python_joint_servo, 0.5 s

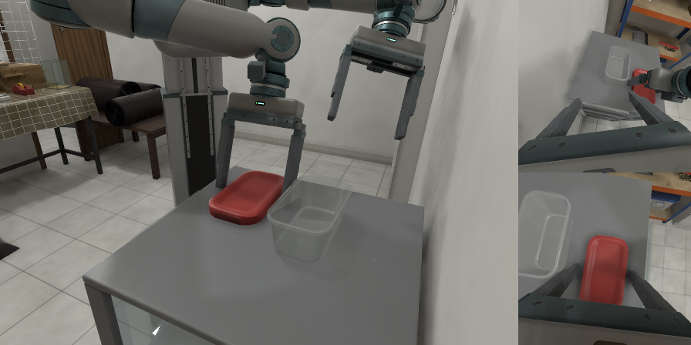R joints 83 8 -101 88 -113 90 -52, 648 -11 17, 25 -24 -94, -71 -71 0, 120. L joints 79 54 -84 110 76 -53 35, 675 196 132, 42 -43 -80, -45 -86 23, 114. Torso joints 760. Camera 1148 -172 298, -85 30 -43, 32 95 1
right.servo_j([1.452, 0.143, -1.766, 1.529, -1.971, 1.564, -0.913])
right.gripper.move(0.120)
left.servo_j([1.386, 0.937, -1.466, 1.917, 1.322, -0.932, 0.613])
left.gripper.move(0.114)
torso.move(0.760)

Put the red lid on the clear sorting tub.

right.servo_j([1.451, 0.141, -1.766, 1.528, -1.970, 1.565, -0.914])
right.gripper.move(0.087)
